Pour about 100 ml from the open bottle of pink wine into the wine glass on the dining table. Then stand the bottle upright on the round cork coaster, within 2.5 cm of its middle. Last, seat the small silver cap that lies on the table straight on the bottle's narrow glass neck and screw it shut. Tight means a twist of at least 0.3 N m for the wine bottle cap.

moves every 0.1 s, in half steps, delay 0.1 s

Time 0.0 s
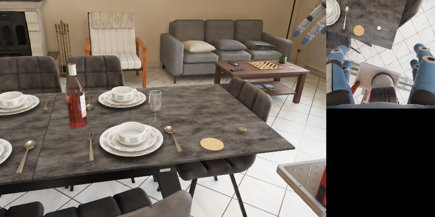C525 R617534466478591536586500551126t518426647i518574647m482574647r482426647e685491367

hold
B500504500
B500515500
B500530500
B500544500
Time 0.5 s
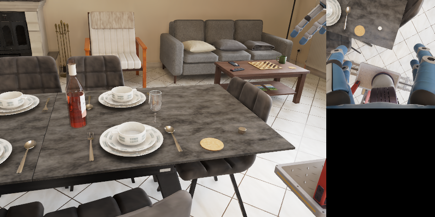C525 R614534466478591536586500551126t518426647i518574647m482574647r482426647e683491367

B499555500
B499562500
B500564500
B500562500
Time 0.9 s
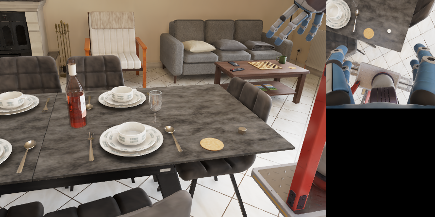C525 R592534460478591536586500551126t518426647i518574647m482574647r482426647e663491362

B499556500
B499547500
B500534500
B500518500
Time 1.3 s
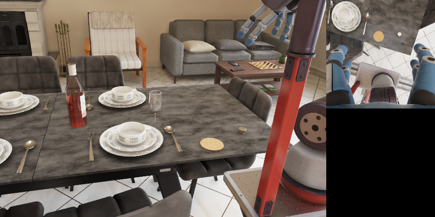C525 R571534455478591536586500551126t518426647i518574647m482574647r482426647e640491357

hold
hold
hold
hold
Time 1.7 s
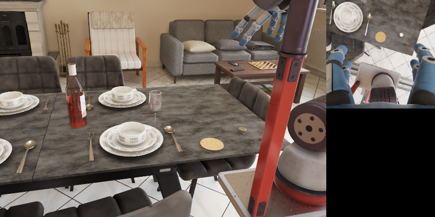C525 R568534455478591536586500551126t518426647i518574647m482574647r482426647e636491356

hold
R491504495497494501500t500502500i500499500m500499500r500501500
R480510491495488502500t500505500i500495500m500495500r500505500
R461520480492478506500
R444530472487468508500t500504500i500496500m500496500r500504500
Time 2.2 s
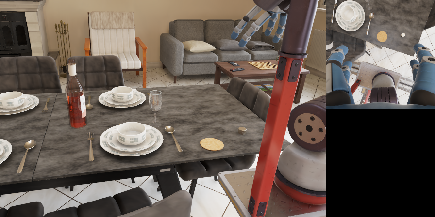C525 R565535454475591533583502556124t518430647i518570647m482570647r482430647e636490357

R425538460483458513500t500503500i500496500m500496500r500504500
R409544452479450518500t500503500
R399546445476446521500t500502501i500495501m500495501r500505501
R394548445474446525500t500513503i500479503m500479503r500521503
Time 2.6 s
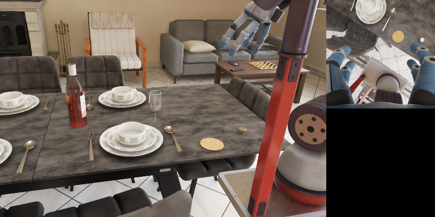C525 R549543444460591512562517577115t518434647i518565647m482565647r482435647e634485366

R389546449475450529500t500501499i500500499m500500499r500500499
R386544457476454532500t500506500i500491501m500491501r500509501
R381542470477462534500t500494498i500511498m500511498r500489498
R378542484480468538500
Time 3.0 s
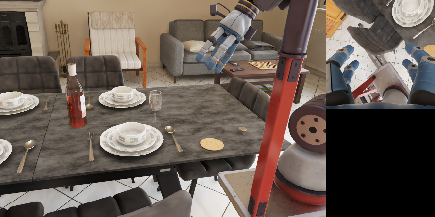C525 R529551435447583484532537587102t518439648i518557648m482557648r482443648e627479378

R376542502484478539500i500508498m500508498r500492498
R379542518488486538500
R382542534494492534500
R385542548499498532500
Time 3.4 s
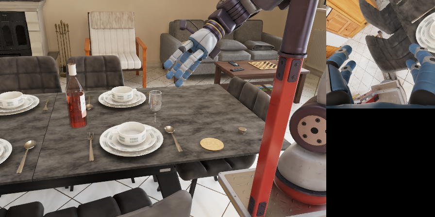C525 R501560434431563464503552585113t518435647i518564647m482564647r482436647e602472404

R392544559503504529500
R400548566507510528500
R405550574510512525500
R408552580514514520500
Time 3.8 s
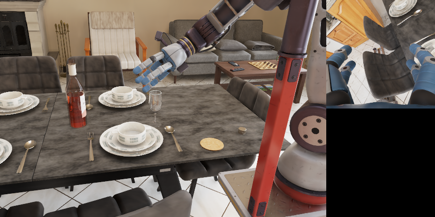C525 R481567444421551466496550586113t518435647i518565647m482565647r482435647e586474418

R413554583515516516500
R418554586518518515500
R423556591521518514500
R425558592521520512500
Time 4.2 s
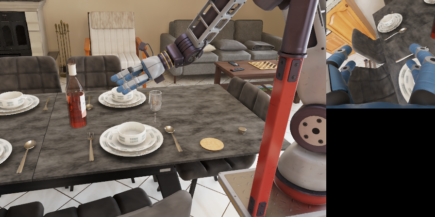C525 R461579463412543481500540592113t518435647i518565647m482565647r482435647e564484435

R428560595522520510500
R430562596524520509500
R433562599525520507500
R436562600526522505500
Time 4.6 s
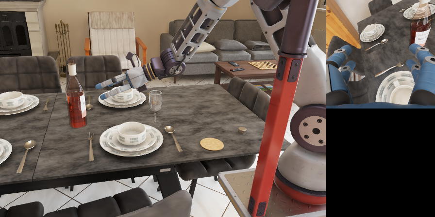C525 R447591482408539499509525596113t518435647i518565647m482565647r482435647e550495446

R443562601527522503500
R446562598527522501500
R454554586523520500500
R462544569519516500500
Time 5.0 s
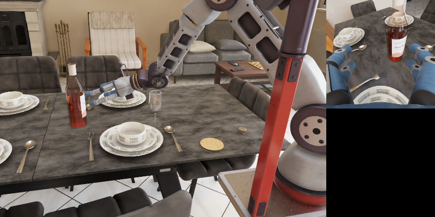C525 R435603502409536518523508597113t518435647i518565647m482565647r482435647e538509455

R476530549515512501500
R485520531508508501500
R493508514
R497502508502502501500
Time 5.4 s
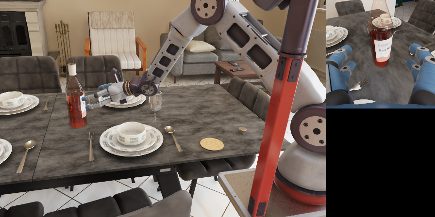C525 R431609511410535527529501596113t518435647i518565647m482565647r482435647e535514457

hold
hold
hold
R491504501
R482508504t500504500i500498500m500498500r500502500
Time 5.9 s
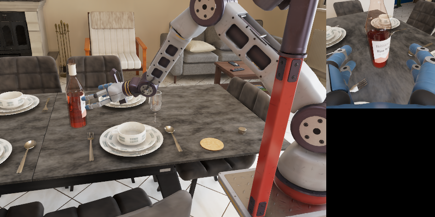C525 R430609512410534528530500595113t518435647i518565647m482565647r482435647e534515457

R465516509t500507500i500495500m500495500r500505500
R451518512t500510500i500492500m500492500r500508500
R440526514t500509500i500490500m500490500r500510500
R437524516t500501501i500494501m500494501r500506501
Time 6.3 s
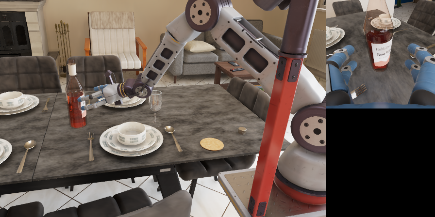C525 R422612514410534528530500595098t518444647i518558647m482558647r482442647e529522459

R441524515501500498500t500511501i500478501m500478501r500522501
R448518513t500496500i500498500m500498500r500502500
R460514511t500498499i500499499m500499499r500501499
R469510510t500499499i500502499m500502499r500498499
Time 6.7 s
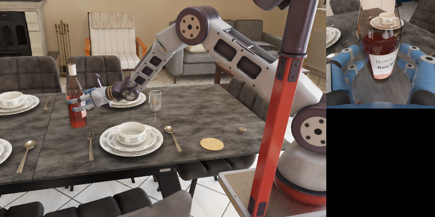C525 R411617516410535528530500596083t518447648i518546648m482546648r482454648e523531460

R478504507t500505499i500496499m500496499r500504499
R487504506t500507500
R495500502t500507500i500495500m500495500r500505500
Ri500495500m500495500r500505500
